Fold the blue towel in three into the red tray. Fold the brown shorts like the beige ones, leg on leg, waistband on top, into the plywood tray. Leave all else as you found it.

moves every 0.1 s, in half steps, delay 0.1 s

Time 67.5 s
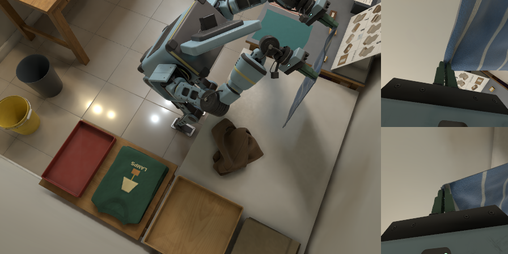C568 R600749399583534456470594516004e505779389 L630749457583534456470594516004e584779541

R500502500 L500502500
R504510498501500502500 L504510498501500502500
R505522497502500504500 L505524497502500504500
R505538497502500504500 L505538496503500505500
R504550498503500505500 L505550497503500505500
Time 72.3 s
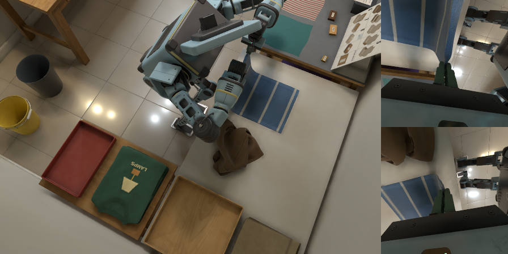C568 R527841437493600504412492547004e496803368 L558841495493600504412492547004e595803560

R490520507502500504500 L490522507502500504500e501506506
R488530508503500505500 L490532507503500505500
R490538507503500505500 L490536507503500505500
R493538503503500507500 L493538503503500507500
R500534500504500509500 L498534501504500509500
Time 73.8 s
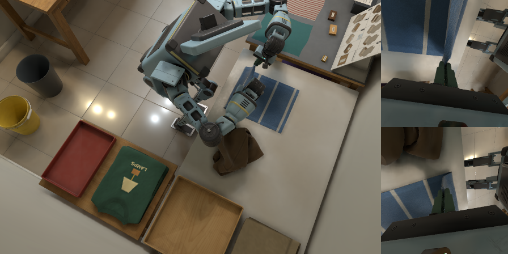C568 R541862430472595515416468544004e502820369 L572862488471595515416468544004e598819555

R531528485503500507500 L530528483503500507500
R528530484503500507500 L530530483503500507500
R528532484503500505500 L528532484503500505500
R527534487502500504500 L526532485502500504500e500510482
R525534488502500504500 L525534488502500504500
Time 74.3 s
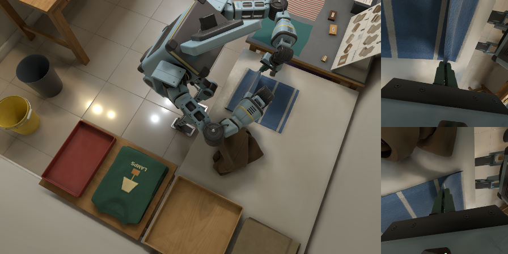C568 R550871426466592518418462543004e506825372 L580870483466592518418461543004e598824550

R523536487502500504500 L523536489502500504500
R521538488502500504500 L521538488502500504500
R518534491502500504500 L519534489
R513526494 L513526494501500502500
R509518496 L509518496
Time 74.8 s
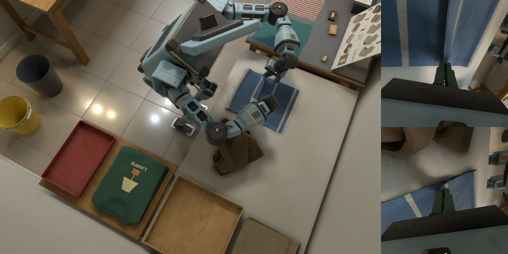C568 R555880423463591520420458542004e508830374 L586880480463591519420459543004e598828546

L505510497501500502500
R500504500
R500500500
hold
hold
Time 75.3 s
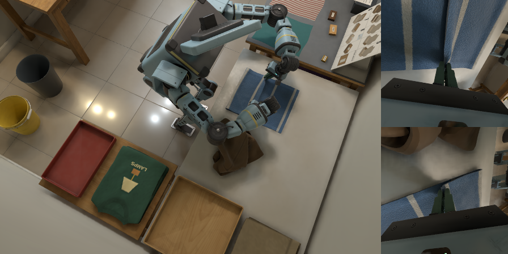C568 R556882422464591520419459542004e509831374 L587882480463591520420458542004e598829545

R500500500501500502500
R500500500501500502532 L500500500500500500532
R500500500500500500500
hold
hold
hold
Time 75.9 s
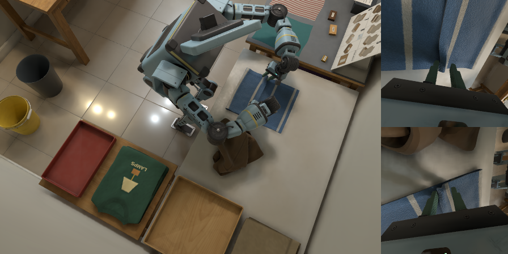C568 R556882422463591520420458542036e509831374 L587882480463591520420458542036e598829546

hold
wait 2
R505492497 L505492497499500498500
R513482494499500498503e505482502 L513482494498500496503
R523472489497500495500 L523470487497500495500
R532466483497500493500 L530466483497500493500
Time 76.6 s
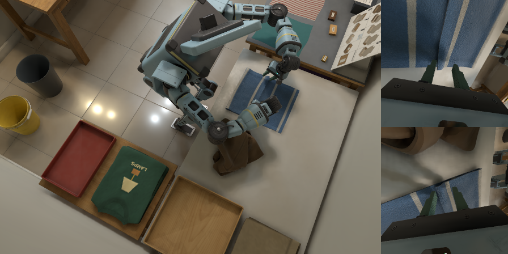C568 R558879421464591519419460543039e509829375 L589879479464592519419460543039e598828545

R541466478494500487500 L539466479495500489500
R546470476490500485505 L546470476492500484505
R550472471489500481500 L553472472490500480500e498470486
R554474469490500478500 L558476472490500478500
R556480469490500478500 L559480471490500478500
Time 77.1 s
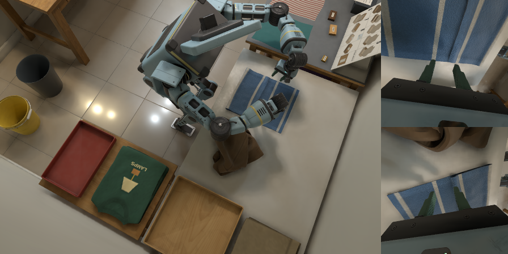C568 R572870413480597511414477545044e512822377 L603870472480597511414477545044e598820540

R558486468488500479503 L559486471488500479503
R559492470490500483500 L557492470490500483500
R557498470493500486500e518488518 L555498471493500486500
R553506472495500489500 L553508472496500491500
R551512473497500493500 L550514471497500495500
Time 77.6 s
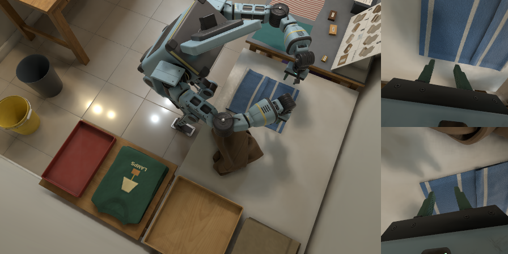C568 R588868405494600503412493547047e517819382 L619868464494600504412493546047e597818534

R548522475498500496500 L549520472497500495500
R544524476498500496500 L544522476497500495500
R533520482 L533520482498500496500
R523514487496500497500 L523516487
R511508495 L513508494499500498500
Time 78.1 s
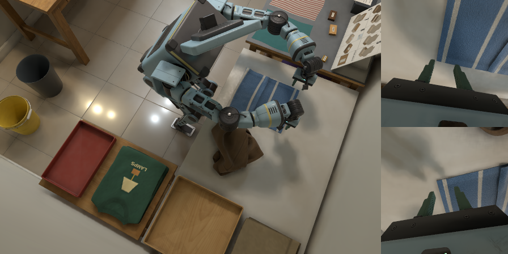C568 R598874399497600502412496547047e523822389 L629874458497600502412496547047e594821524

hold
hold
hold
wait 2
R502498499
hold
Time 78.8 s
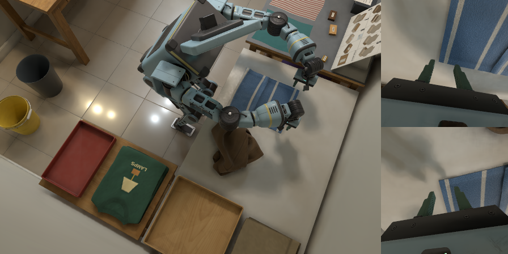C568 R599874399497600501412497547047e524822390 L630874458497600502412497547047e594821524

hold
hold
R500506500 L500506500
R502512499 L502514499
R502522499 L502522499
R502528499 L501528497
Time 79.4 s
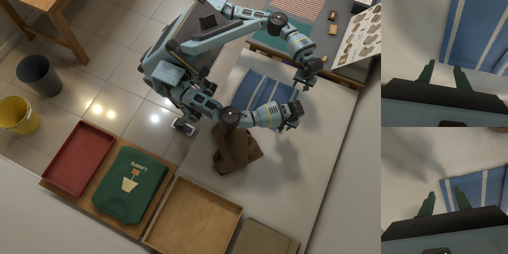C568 R599876399497600501412497547047e524823390 L630876458497600502412497546047e594823524

R502532499 L502532499
R502532499 L502534499
R502530499 L504534498
R500528500 L504530498
R502522499 L502522499
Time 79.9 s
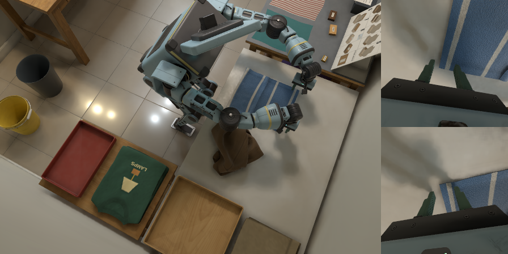C568 R599884399497600501412497547047e524828390 L630885457497600502412497547047e594827523

R502516499 L500516500
L500508500
hold
R500506500
hold
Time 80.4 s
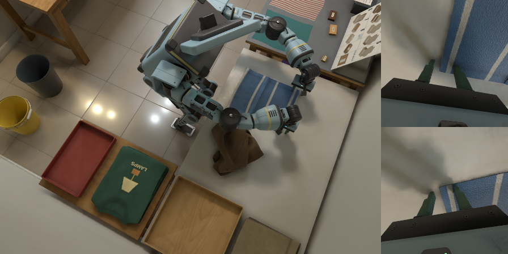C568 R600886399497600501412497547047e524829391 L631887457497600502412497547047e594828523

hold
L500506500
hold
L500508500
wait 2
R498506501500500500496 L498508501500500500496
R496506502500500500492 L496508502500500500492
R495506503 L497508504
R496506502500500500496 L497508504500500500496
R495506503e497496493 L495508503
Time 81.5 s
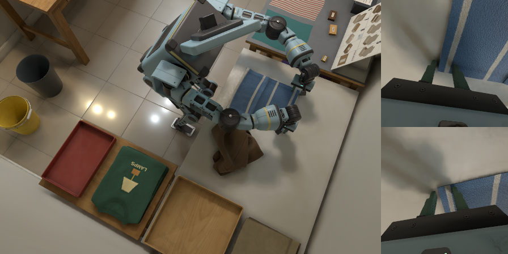C568 R599886399497600501412497547035e524829390 L630887458497600502412496547035e594828524

R496506502500500500494 L496508502500500500494
R495506503 L495508503
R496506502500500500496 L497510504499500498496
R496506502 L495508504
R496506502500500500496 L495510504500500500496
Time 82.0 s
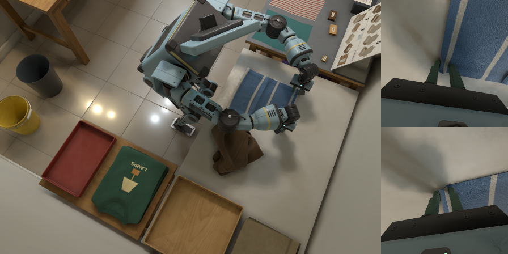C568 R598886400497600501412497547024e523828389 L629887458498600501412497547025e595828526

R495506503 L495510504
R495506503500500500496 L497510504501500502495
R495506503 L495510504
R496506502500500500495 L495510503502500499496
R496506502 L495508503
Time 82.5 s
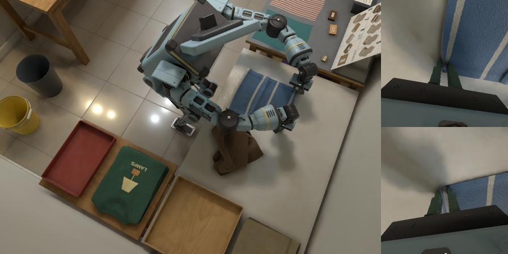C568 R596886401498600501412497547012e522828387 L627887459497600502412497547013e595828527

R494506501500500500494 L495510504500500500494
R492506502501500502494 L494510505500500500494
R494508501 L494510505
R495508503 L494510505
L495510503501500502500
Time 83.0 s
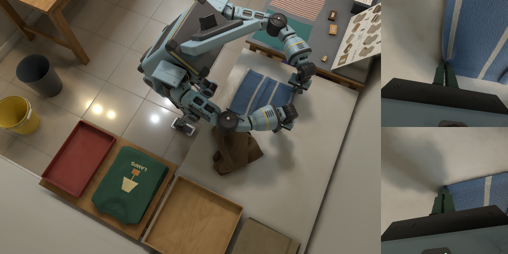C568 R595886401498600502412497547004e521828386 L626887460498600501412498547006e596828529

L498510501501500502490
R500506500500500500500
hold
hold
R498498501 L496500502
R495490503501500502500 L495490504
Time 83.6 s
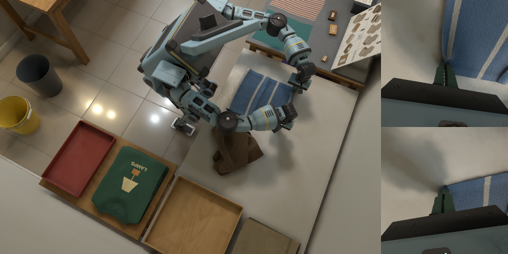C568 R595886401498600501412497547004e520828386 L626887460497600502412497547004e596828529

R491476504 L492476506
R487462506 L487460506501500502500
R485456510501500502500 L484454508
R483458510 L481454511
R483458510e490474489 L479456512
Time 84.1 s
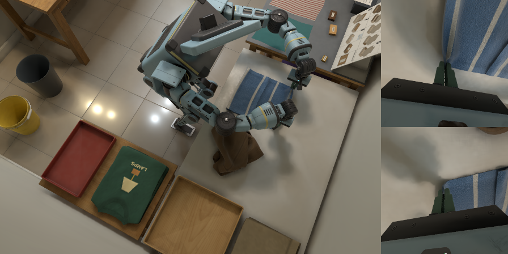C568 R591876404497600502412496547003e518824383 L622877462497600502412496547004e597823533

R478460510e487474486 L477458513e503472516
R475460512e481478483 L476458514
R472460516499500498500 L472458516499500498500
R470460517498500496500 L468460517
R468462517498500496500 L466462517498500496500
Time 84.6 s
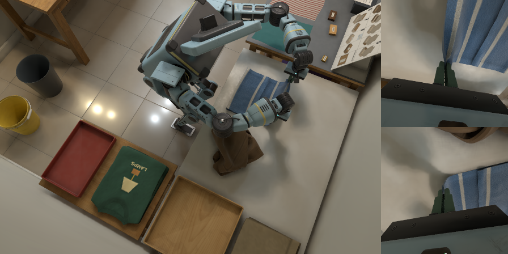C568 R584865407498600501412498547003e514818379 L615865466498600501411497546004e597817539

R464468517498500496500 L465468519498500496500
R462472518 L465472519
R463476520499500498500 L463478520499502498500
R461482521498500496500 L461482521498502496500
R459484522498500496500e480486485 L459484522497500495500
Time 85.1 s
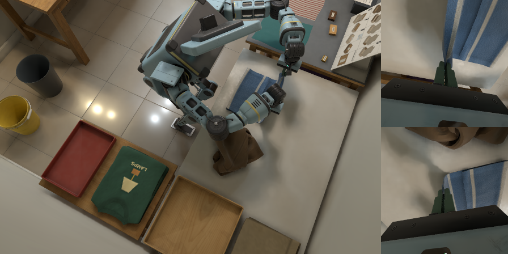C568 R574858413502600499412502547003e508815374 L605858471501600500412501547004e598813547

R458486523498500496500e478484486 L458486523
R456490524498500496500 L456490524498500496500
R456494524498500496500 L453494523498500496500
R456500524 L456500524498500496500
R458502523498500496500 L458502523498500496500
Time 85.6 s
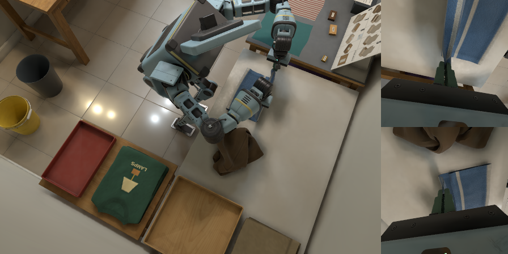C568 R562855419505600497412506547003e502812370 L592855478506600498412506547004e597811555

R458508523498500496500 L458508523498500496500
R456514524498500496500 L456514524498500496500e498496523
R458518523498500496500 L458520523496500497500
R459520522 L459520522
R461524521499500498500e490502494 L461524521498502496500
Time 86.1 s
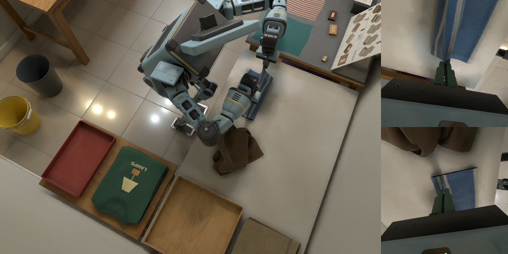C568 R550859425509599495412510547003e498814367 L580859484509600495412510546004e597812560

R462526518498500496500 L465526519
R464528517498500496500 L465528519498500496500
R467532518498500496500 L466532517498500496500
R468536517498500496500 L468536516498500496500
R468538517498498496500 L468536517498500496500
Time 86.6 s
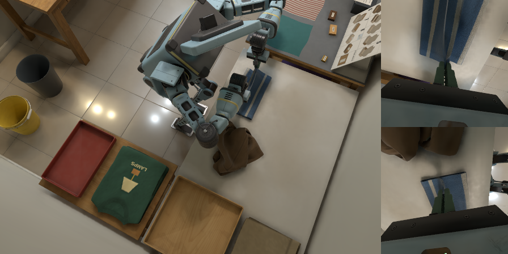C568 R540868431513599493413514547003e497817366 L571868489512599494412514546004e597816562

R470538517 L470538517498500496500
R472538516499500498500 L472538516e501514497
R475538512 L475538512499500498500e503514496
R477534511499500498500 L478534510498500496500e504516498
R482526509498500496500 L482526509
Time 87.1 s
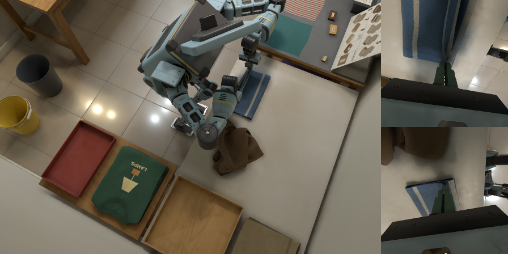C568 R533878434515599492413517546003e498822366 L564878493515599493413517546004e598820561

R490518507 L489518505
R495512503 L495512503
hold
hold
hold
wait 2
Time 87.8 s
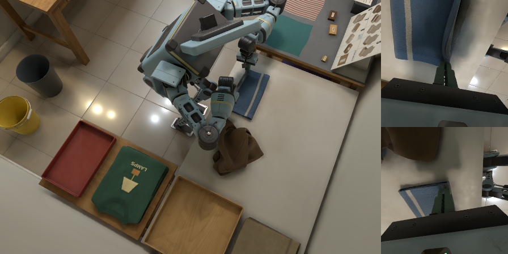C568 R531881435516598492413518546003e498824367 L562881494515599493413517546004e598822560

hold
R500500500500500500540 L500500500497500499540
R500500500500500500540 L500500500497500499540
R500500500500500500540 L500500500500500500537
hold
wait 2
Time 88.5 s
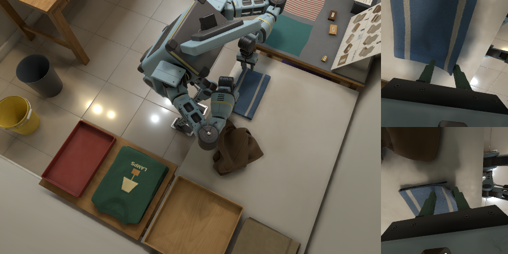C568 R531881435516598492413518546046e498824367 L562881494516598492413518546047e598822561

hold
hold
R496490502501500502500 L497490504501500502500
R491480504502500504500 L492480506502500504500
R487470506503500507500 L488470508505500506500
R486464507504502509500 L486464507506502508500
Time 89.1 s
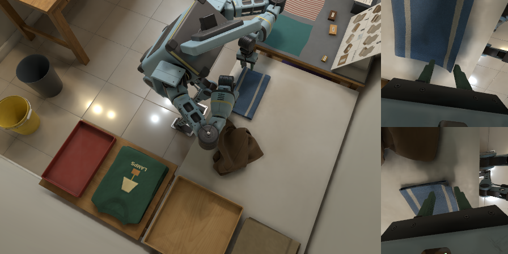C568 R530877436513599493413515546046e498822367 L560877495513599494412514546047e598820561

R489466505504508509500e500476500 L489468505504508509500
R495472503506514508503e497478499 L495472504505516506503e496484506
R501478497505524506500 L504478503504524505500e496484506
R504480494504532503503 L508480498504530503500e498490510
R506484490504534503500 L511484499504534505500e498496510
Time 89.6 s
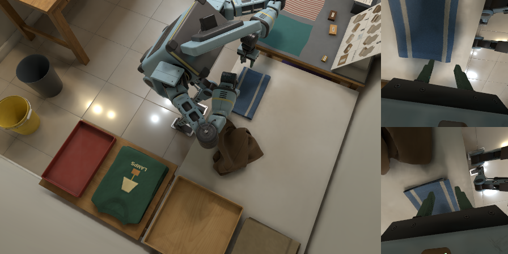C568 R528869436506600496422507562050e497817366 L560869495506600496421507561050e597816563

R510484489504534503500 L513484500504534503503e497496508
R509488487502534504500 L515488499504534503500e498496510
R511488486504534503503 L519488498504534503500
R511492486504534503500 L519492498504534503500
R512494488504534503500 L516494497504534503503
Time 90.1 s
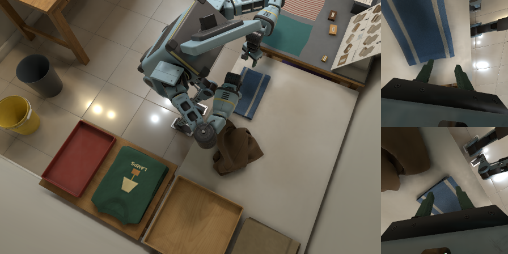C568 R531866432502600498446503584053e494815365 L564866495502600498446502584053e597815565

R513496489504534503500 L515496495503536501500
R514498491501534502503 L515498495503536501500
R512500492501534502500 L514500493503534501500
R514500493500536500500 L513500494500534500500
R514502493500536500500 L513500494499534498500
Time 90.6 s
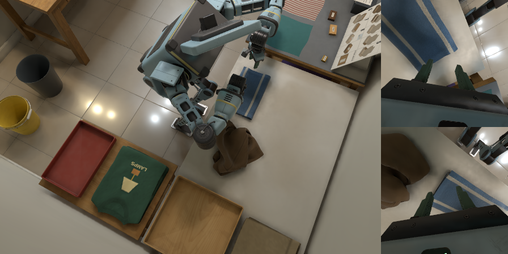C568 R535865430500600500477500597056e494815365 L568865493500600500477500597056e597817565

R513502494500534500500 L514502493499534498503
R513502494500534500500e500494500 L514502491500534500500
R514502493500534500503e501490502 L514502491500534500500
R514504493499534498500 L514504491500534500500e500498496
R513506494499534498500 L514506493500534500500
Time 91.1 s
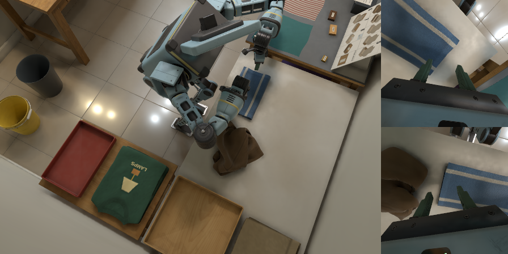C568 R539866428500600499510501599059e494814365 L572866491500600500510500600059e597818564

R514506493500534500500 L514506491499534498500
R514508493500534500500 L514508491499534498503
R513510494500532500500 L512508492500532500500
R513508494500528500500 L510508493500530500500
R511506495500522500500 L508508494500524500500
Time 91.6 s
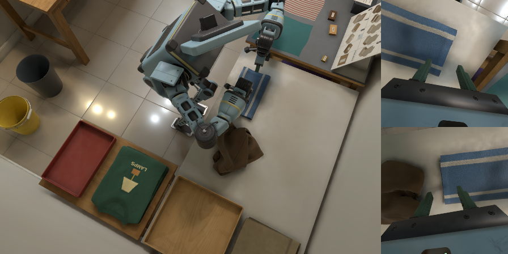C568 R542868426500600499540501592059e495815366 L575868489500600499540501592062e597820563

R507506497500516500500 L506506495500516500500
hold
hold
hold
R500506500502500499500 L500506500
R498514501504500498500 L500514500498500501497
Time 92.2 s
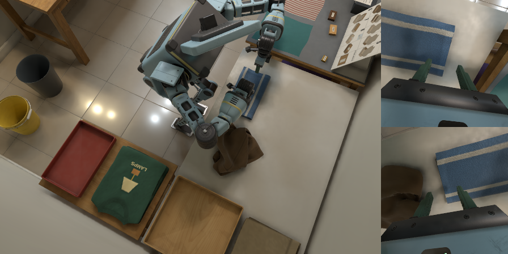C568 R543869426500600499547501588059e495816366 L576869489500600499547501588062e598821562

R498522501504500498500 L498522501496500502500
R499526503505500497500 L498528501495500503500
R499530503507500497500 L498532501493500503500
R499534503506500495497e488518493 L498536501493500503500
R499534503506500495500e488516494 L497536499493500503500
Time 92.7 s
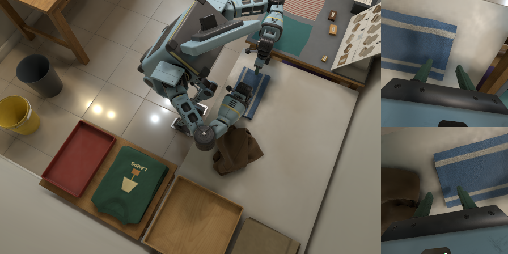C568 R543876426502600504547495588059e493821364 L576876489498600495547506588059e597827566

R499534503507500497500 L497534499493500503497
R498532501507500497500 L497532499493500503500
R498530501507500497500 L497530499493500503500
R499522503 L498522501495500503500
R499516503502500499500 L498516501
